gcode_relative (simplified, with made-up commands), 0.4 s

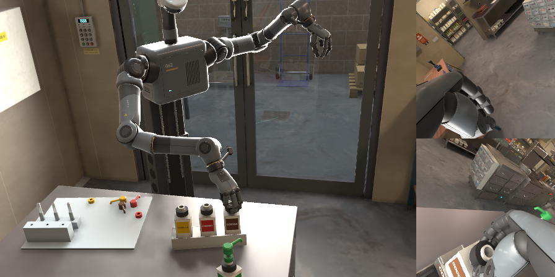R 682 -183 1028, 0 2 -100, 100 -9 -1, 36, tips 16 20 123, 26 73 125, 6 73 124, -13 40 60. L 426 538 1379, 0 0 -100, -90 -44 0, 5, tips 17 -36 124, 24 -57 125, 6 -57 125, -13 -40 67. Base. Camera 1710 -928 1906, -76 49 -43, 57 82 -7

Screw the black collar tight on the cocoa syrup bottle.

T1 G91 G1 X1.1 Y-0.4 Z-0.5 A-0.3 B-0.1 C-43.8 S21.0
T1 M100 (ring) -0.1 1.0 -3.3
T2 G91 G1 X0.0 Y0.0 Z0.0 A0.0 B0.0 C0.0 S4.9
